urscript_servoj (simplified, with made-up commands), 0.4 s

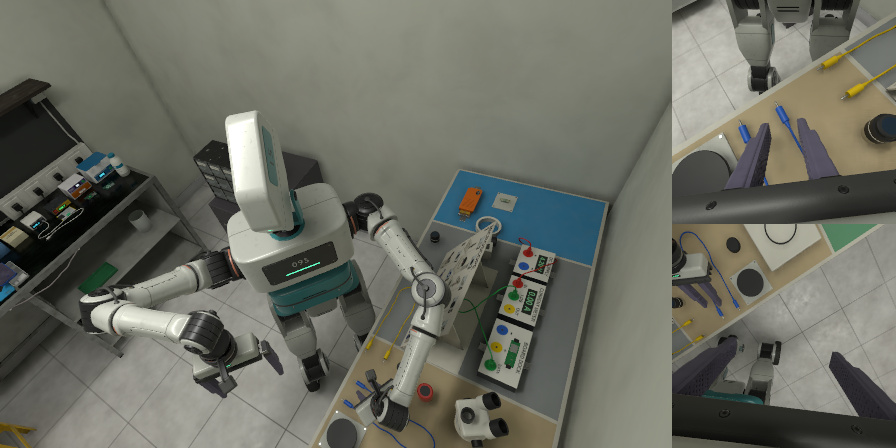R joints 141 41 -111 101 -51 98 -125, 394 -197 378, 0 0 -100, 0 -100 0, 128. L joints 87 11 -113 62 -50 85 -123, 410 46 52, -55 -14 -82, -25 97 0, 37. Torso joints 354. Base. Camera 789 44 1229, -66 8 -74, 31 93 -18
right: servoj([2.4547, 0.7160, -1.9396, 1.7550, -0.8968, 1.7049, -2.1814])
right: rq_move(0)
left: servoj([1.5203, 0.1959, -1.9748, 1.0856, -0.8746, 1.4846, -2.1537])
left: rq_move(182)
set_torso([0.354])
set_base([0.000, 0.000, 0.0000])

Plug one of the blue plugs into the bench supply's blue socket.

left: servoj([1.4038, 0.1496, -1.9592, 0.9571, -0.8171, 1.5685, -2.2215])
set_base([0.000, 0.000, 0.0002])
